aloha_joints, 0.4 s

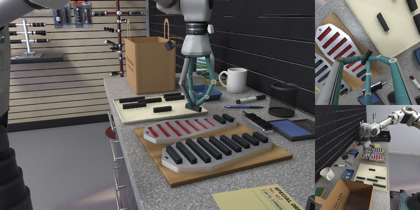R joints 120 26 -113 91 113 -80 24, 649 -101 65, 0 1 -100, 84 55 0, 8, tips 0 -11 200, 6 7 198, -7 7 198. Torso joints 288. Base. Camera 432 -833 323, 13 94 -33, 99 -14 -1
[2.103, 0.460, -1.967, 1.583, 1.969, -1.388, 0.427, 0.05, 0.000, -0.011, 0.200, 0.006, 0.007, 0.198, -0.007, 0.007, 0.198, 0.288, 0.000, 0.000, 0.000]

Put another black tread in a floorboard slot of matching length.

[2.101, 0.497, -2.030, 1.492, 1.975, -1.384, 0.649, 0.00, 0.000, 0.004, 0.195, 0.004, -0.002, 0.196, -0.004, -0.002, 0.195, 0.289, 0.000, 0.000, 0.000]
